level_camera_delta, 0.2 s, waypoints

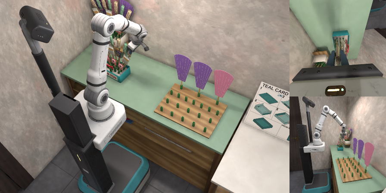R -156 1272 1416, -32 91 25, -60 1 -80, 17. Base. Camera 1566, -4 78 63, 100 5 0

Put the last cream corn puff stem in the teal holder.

R499500500499500499515 B500500500
